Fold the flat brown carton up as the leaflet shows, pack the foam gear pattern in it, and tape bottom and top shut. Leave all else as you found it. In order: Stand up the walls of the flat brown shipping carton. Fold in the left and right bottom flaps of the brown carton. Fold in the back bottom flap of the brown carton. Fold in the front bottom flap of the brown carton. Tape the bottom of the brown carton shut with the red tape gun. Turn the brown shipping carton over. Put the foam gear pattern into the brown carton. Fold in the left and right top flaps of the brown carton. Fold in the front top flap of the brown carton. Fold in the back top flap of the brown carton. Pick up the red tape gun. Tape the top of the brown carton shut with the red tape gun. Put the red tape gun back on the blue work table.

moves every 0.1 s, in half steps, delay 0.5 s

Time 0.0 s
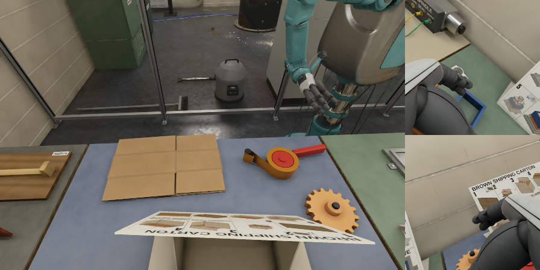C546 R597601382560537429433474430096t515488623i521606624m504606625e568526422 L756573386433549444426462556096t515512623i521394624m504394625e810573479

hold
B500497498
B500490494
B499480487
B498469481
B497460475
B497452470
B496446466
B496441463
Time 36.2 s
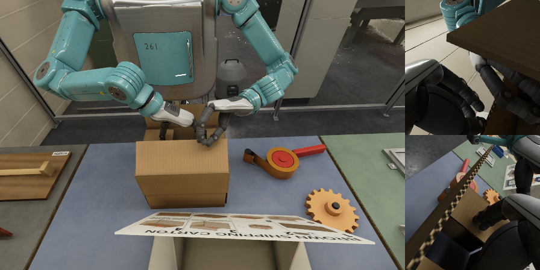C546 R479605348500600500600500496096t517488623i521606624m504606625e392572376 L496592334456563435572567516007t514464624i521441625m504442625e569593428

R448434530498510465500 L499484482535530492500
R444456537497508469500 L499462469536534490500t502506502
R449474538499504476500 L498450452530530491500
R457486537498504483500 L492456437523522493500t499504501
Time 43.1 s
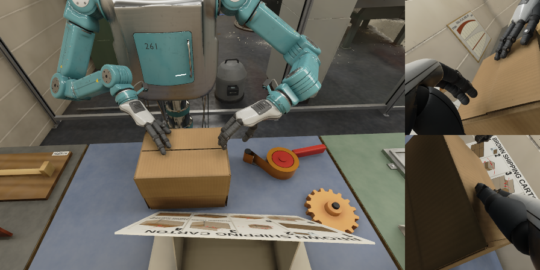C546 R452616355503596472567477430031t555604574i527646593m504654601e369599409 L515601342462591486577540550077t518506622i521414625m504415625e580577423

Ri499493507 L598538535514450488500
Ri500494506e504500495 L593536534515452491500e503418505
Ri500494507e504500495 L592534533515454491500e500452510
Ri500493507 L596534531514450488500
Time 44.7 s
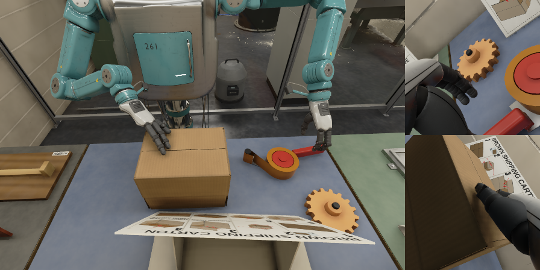C546 R452616355503596472567477430030t555604574i527644596m505653602e369599409 L586628368500600500478500598063t515492624i521414625m504415625e595534446

Ri499493508m499495505
Rm499494506
Rm499497504
Rm499496504 L500512500
Rm500497503 L499538507500496500500
Rm500495505 L501560511500492500500
Ri500493507m500496504 L501570511500492500500
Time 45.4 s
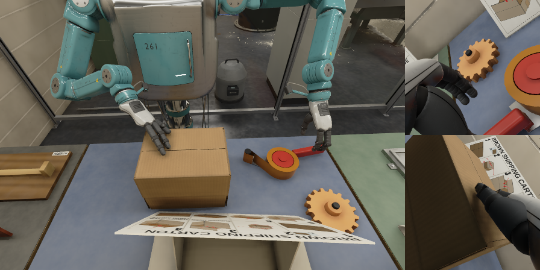C546 R452616355503596472567477430030t555604574i527644596m504653602e369599409 L586628368500600500479500598063t515492624i521414625m504415625e595534446

L501568508
L500558503
Ri499492508 L499546502
L498532499
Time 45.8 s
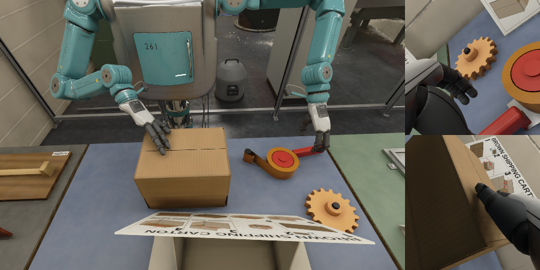C546 R452616355503596472567477430030t555604574i527644596m504653602e369599409 L586632369500600500478500597063t515492624i521414625m504415625e595537446

L498520499
hold
Rm500497504
L501502498501498498500
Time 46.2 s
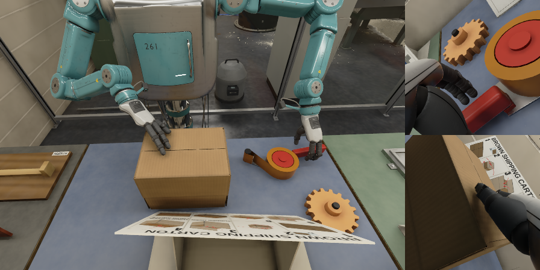C546 R452616355503596472567477430030t555604574i527644596m504653602e369599409 L586644371499600500474500597063t515492624i521414625m504415625e595547445

Lm500499500
Rm500497503 L500502500500500500500
Rm500496504 Lm500499501
Rm500497503
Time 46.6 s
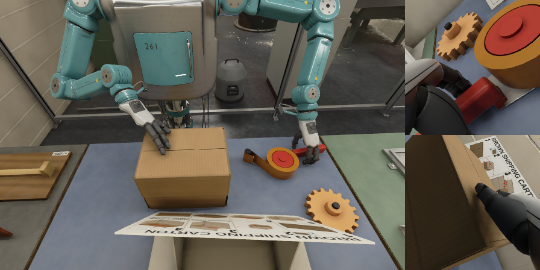C546 R452616355503596472567477430030t555604574i527643597m504653602e369599409 L586650371500600500474500597063t515492624i521414625m504415625e594552444

Lt500495500i500505500m500504500
Lt500494500m500505500
L500502500i500505500
Lt500495500i500505500m500505500
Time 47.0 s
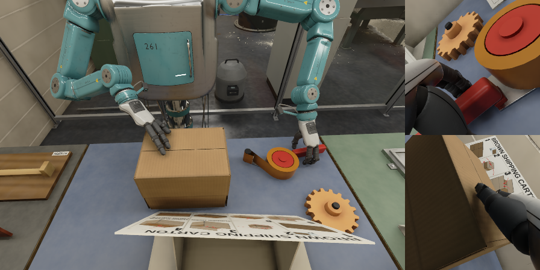C546 R452616355503596472567477430030t555604574i527644597m504653602e369599409 L586651371500600500474500596063t515492624i521415625m504414625e594552444

Lt500496500i500505500m500505500
Lt500496500i500505500m500505500
Lt500496500i500505500m500505500
Lt500496500i500505500m500505500
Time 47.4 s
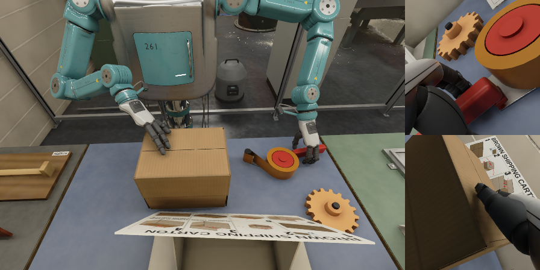C546 R452616355503596472567477430030t555604574i527644597m504653602e369599409 L586650371500600500474500597056t515489624i521418625m504417625e594552444

Lt500496500i500505500m500505500
Ri498492508 Lt500496500i500505500m500505500
Lt500496500i500505500m500505500
Lt500496500i500506500m500505500
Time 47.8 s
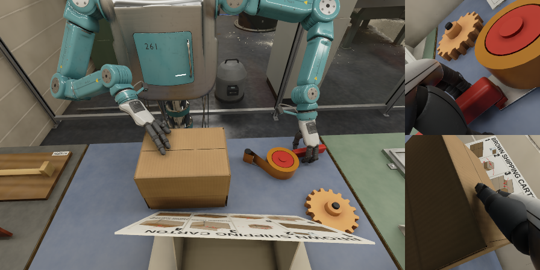C546 R452616355503596472567477430030t555604574i527644597m504653602e369599409 L586650371500600500474500597047t515485624i521423625m504423625e594552444

Lt500496500i500506500m500502500
Ri499492509 Lt500496500i500506500m500499500
Lt500495500i500506500
Lt500495500
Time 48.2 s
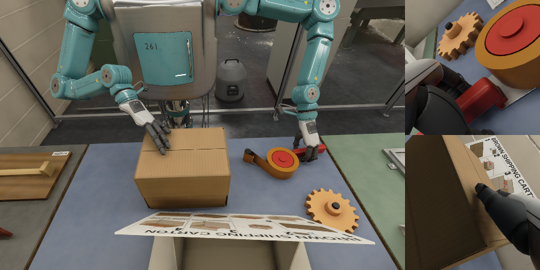C546 R452616355503596472567477430030t555604574i527644597m504653602e369599409 L586650371500600500474500597037t515481624i521428626m504429625e594552444

Ri499493508 Lt500495500i500501499
Ri499493507 Lt499495500
Lt499496500
Ri498492508 Lt500496500
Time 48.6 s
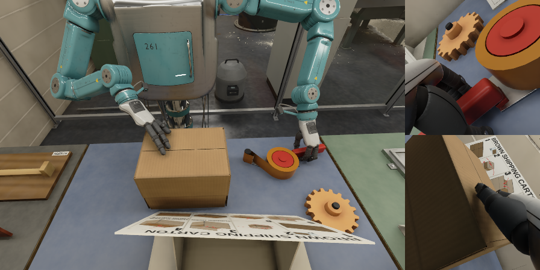C546 R452616355503596472567477430030t555604574i527644597m504653602e369599409 L586650370500600500474500596030t516477624i521433626m504431625e594552444

Rm500496504 Lt500496500
Lt500495500
Lt500494500
Lt500494499
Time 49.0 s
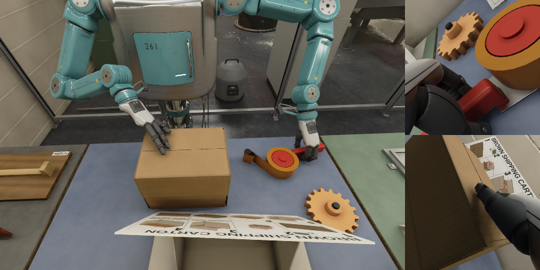C546 R452616355504596472567477430030t555604574i527644597m504654602e369599409 L586650371500600500474500596024t515471624i522434625m504430625e594552444

Lt500493499
Ri499491508 Lt500493499
Lt501488496i499507498m500504499
Lt502474489i499516495m500509497
Ri499491509 Lt504463481i499525490m500513495
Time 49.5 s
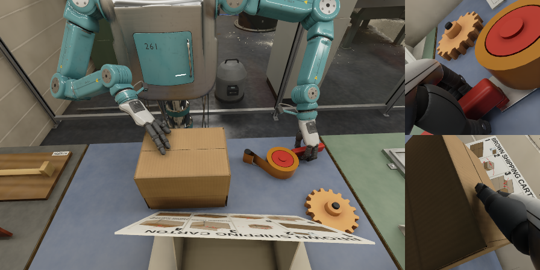C546 R452616355503596472567477430030t555604574i527644597m504653602e369599409 L586650371500600500474500597022t516469625i522434625m504430625e594551444

Ri498490509m501496504 Li499526490
Lm500506498
Ri498491509m500496504 Lt503483490
Ri498491509m500496505 Lt504482490i496519492m500503500
Lm500503499
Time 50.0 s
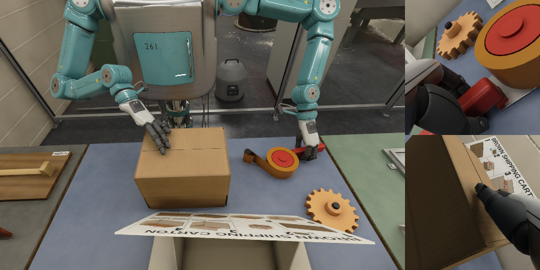C546 R452616355503596472567477430029t555604574i527643597m504653602e369599409 L586650371500600500474500597013t515462624i521435625m504433625e594551444

Lt505481489i497520491m500504499
Rm500497504 Lt507480489i501522491
Ri498491509m500497503
L500496497t504480488m501503499
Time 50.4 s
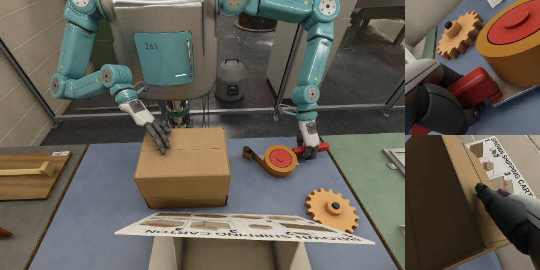C546 R452616355504596472567477430029t555604574i527642597m505653602e369599409 L586651371500600500474500596000t515447618i524443623m504442621e594552444

Ri498492509m500498502 Lt506479488m501504498
hold
Ri499493508
hold
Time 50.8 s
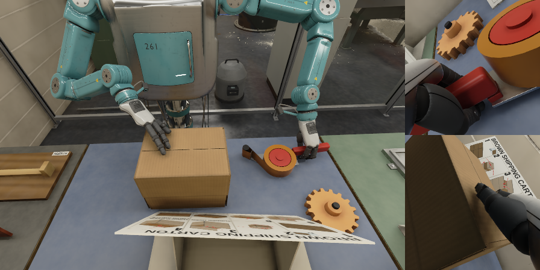C546 R452616355504596472567477430029t555604574i527642597m504653603e369599409 L586651371500600500474500596000t516447618i525443623m504444621e594552444

Ri499492508 Lt505490496i496509498m500510497
Ri499491509 Lt511522504i495517491m500516489
Lt512523504i496517491
Ri499492508 Lt513525504i499517491m500510492
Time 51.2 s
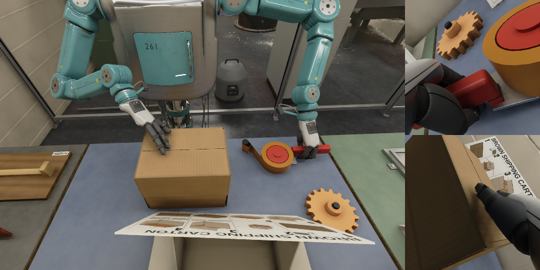C546 R452616355504596472567477430030t555604574i526643597m504653602e369599409 L586651371500600500474500597000t515447618i525444623m505444622e594552444

Lt512529500i501509495m500504497
Ri499493507 Lt509527500i500506496
Ri499494506 Lt507517499i499507495
Lt504501499i499508494m500502498
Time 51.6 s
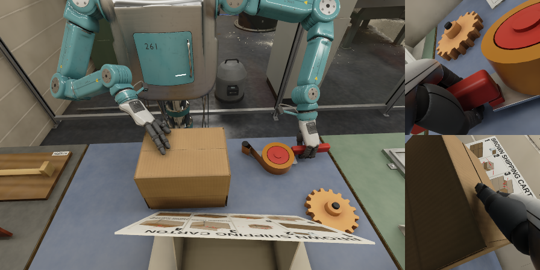C546 R452616355504596472567477430030t555604574i527643598m504654602e369599409 L586650371500600500474500597000t518458621i519447622m505453617e594552444

Lt504491499i500508494
Lt504490499i501507494
Lt504493499i501507493
Lt504494499i501507493
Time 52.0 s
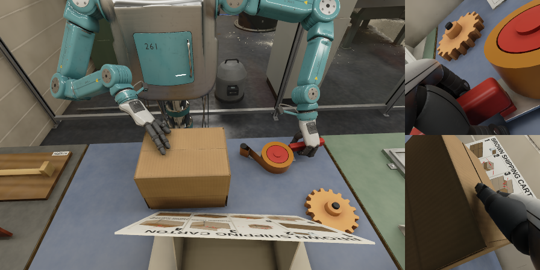C546 R452616355504596472567477430030t555604574i527643597m504654602e369599409 L586650371500600500474500597013t532488624i520460615m505460611e594552444

Ri499493507m500496504 Lt504494498i502507492
Lt507501498i500501496m500502493
Lt506509498i498495500m501509488
Lt504512499m500511485
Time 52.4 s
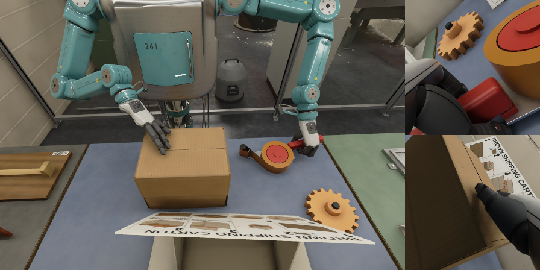C546 R452616355503596472567477430030t555604574i527644597m504654602e369599409 L586650371500600500474500597006t538486622i520469608m505462609e594552444

Lt504513499i499496501m500509486
Lt504512499i500498500m500506487
Lt504508499m500506486
Lt504502499m501506484
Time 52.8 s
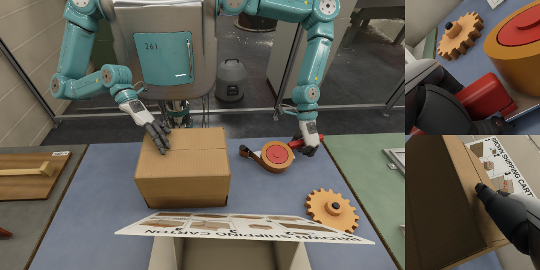C546 R452616355503596472567477430030t555604574i527643597m504653602e369599409 L586650371500600500474500597002t544485621i521473602m505463605e594552444

Lt503493499m501505485
Lt504488498m501501490
Lt504489498
hold
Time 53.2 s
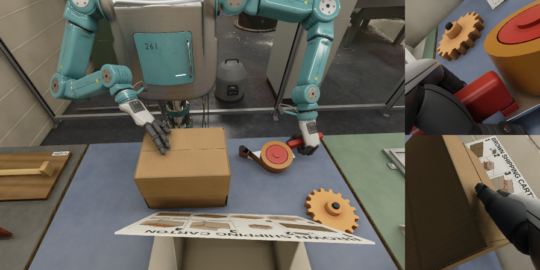C546 R452616355503596472567477430030t555604574i527643597m504653602e369599409 L586650371500600500474500597015t549500619i519468604m505473592e594552444

Lt504497498
hold
hold
hold
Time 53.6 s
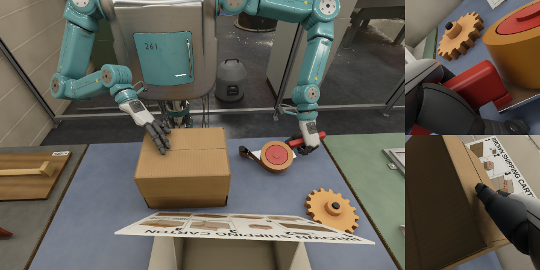C546 R452616355503596472567477430030t555604574i527643597m504653602e369599409 L586650371500600500474500597006t554493618i519467604m506477577e594552444

hold
hold
L499500502
hold
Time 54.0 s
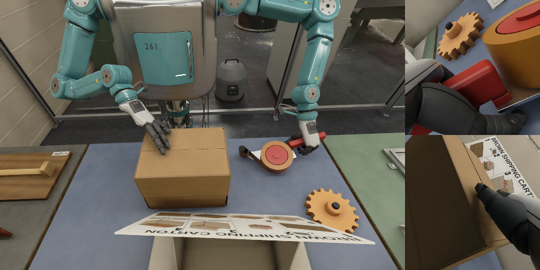C546 R452616355503596472567477430030t555604574i527643597m504653602e369599409 L586650371500600500474500597002t558489615i519467604m506477577e594552444

Rm500496505
hold
Ri498493507 Lt485498506i500502494m499492502
Lt483480506i500503493m499491504
Rm500497504 Lt484473504i500503493
Lt492468497i500502494
Rm501498503 L500500497t496466488i500501494m500497500
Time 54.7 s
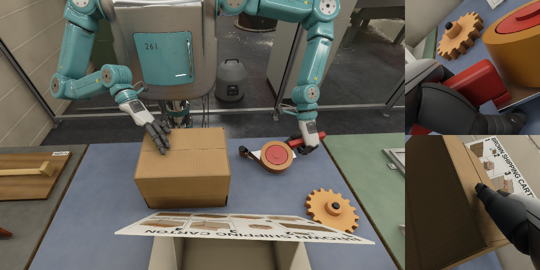C546 R452616355503596472567477430030t555604574i527643597m504654602e369599409 L586650371500600500474500597002t558489615i519467604m506477577e594551444

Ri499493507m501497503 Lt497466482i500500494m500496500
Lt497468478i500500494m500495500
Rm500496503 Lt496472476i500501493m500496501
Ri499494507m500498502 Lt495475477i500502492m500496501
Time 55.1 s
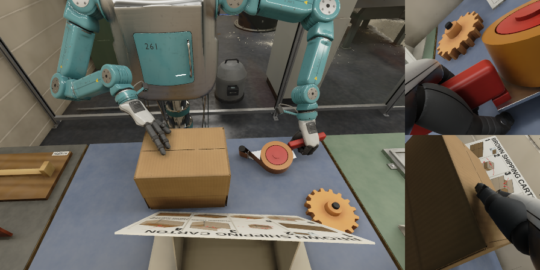C546 R452616355503596472567477430030t555604574i526643597m504653602e369599409 L586651371500600500474500597000t542474622i519470597m505469581e594551444

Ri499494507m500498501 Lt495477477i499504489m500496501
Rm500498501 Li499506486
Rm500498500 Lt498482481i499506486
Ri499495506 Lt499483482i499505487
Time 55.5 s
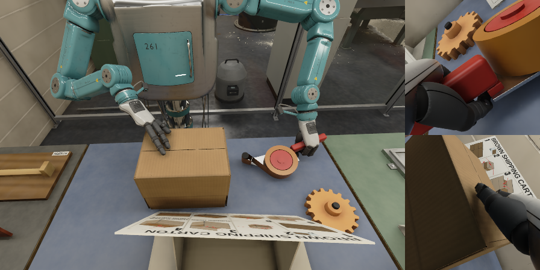C546 R452616355503596472567477430029t555604574i526643597m504653603e369599409 L586651371500600500474500597000t539444611i519469593m505465582e594552444

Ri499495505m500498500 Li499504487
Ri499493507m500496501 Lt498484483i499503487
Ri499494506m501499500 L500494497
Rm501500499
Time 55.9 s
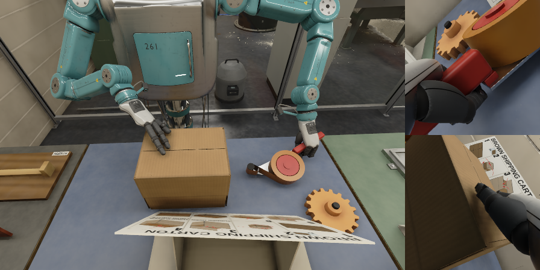C546 R452616355504596471567476430029t555604574i527643598m504652604e369599409 L586651371501600501474500597000t538429599i519468585m505459583e594552444

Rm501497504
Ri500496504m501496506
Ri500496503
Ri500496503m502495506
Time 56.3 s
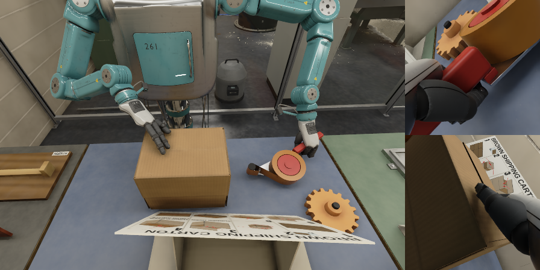C546 R452616355504596472567477430030t555604574i526643597m504654600e369599409 L586651371501600501474499597000t540428597i519469579m505459583e594552444

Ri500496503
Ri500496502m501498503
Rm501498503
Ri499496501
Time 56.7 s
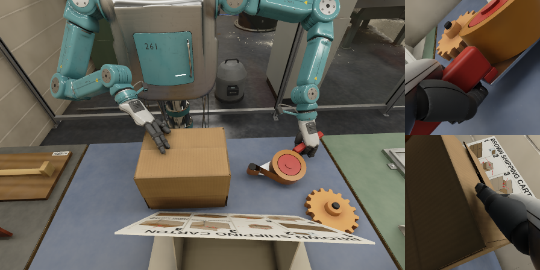C546 R452616355504596471567476430030t555604574i526642599m504654599e369599409 L586650371501600501474499597000t540428597i519469577m505459583e594552444

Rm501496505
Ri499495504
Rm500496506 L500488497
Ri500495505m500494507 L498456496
